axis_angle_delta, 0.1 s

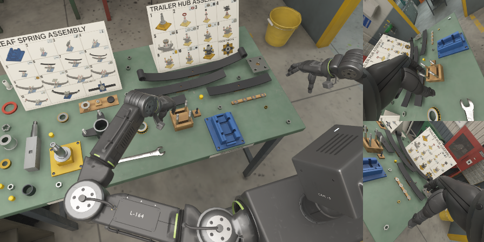R 465 -285 236, 0 0 -100, 93 37 0, 81, tips 13 -10 103, 18 89 104, 3 90 105, -11 90 102, -24 88 86. L 493 211 176, -1 0 -100, -50 87 1, 33, tips 13 -8 107, 13 -70 108, 5 -37 61, -8 -34 54, -18 -33 48. Base. Camera 39 324 988, 45 -17 -88, -29 -96 3

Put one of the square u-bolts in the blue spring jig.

right position: -1.3 -2.4 -0.5; rotation: -0.01 0.16 0.99 3.0; thumb: 0.0 0.0 0.0
left position: 1.4 -2.9 -1.6; rotation: -0.05 -0.05 -1.00 10.8; gripper: 5.2; thumb: 0.0 1.3 -0.2; index: 0.0 -1.4 -0.2; middle: 0.0 0.0 0.2; ring: 0.0 0.0 0.2; little: 0.1 0.0 0.1
base: 0.0 0.0 0.0
